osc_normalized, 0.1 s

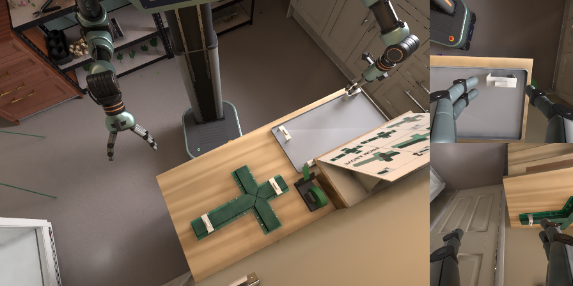R 408 -272 246, 60 1 -80, -12 99 -8, 126, tips 0 -75 146, 12 74 147, -12 74 147. L 241 664 97, -10 -3 -99, -25 97 0, 79, tips 0 49 146, 12 -48 146, -12 -47 147. Base. Camera 713 12 943, -37 0 -93, 17 98 -7

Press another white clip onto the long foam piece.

[0.000, 0.000, 0.000, 0.000, 0.000, 0.000, -1.00, 0.000, 0.000, 0.000, 0.000, 0.000, 0.000, 0.000, 0.000, 0.000, 0.002, 0.000, -0.035, 0.000, 0.000, 0.000, -0.26, 0.000, 0.000, 0.000, 0.000, 0.000, 0.000, 0.000, 0.000, 0.000, 0.000, 0.000, 0.000]
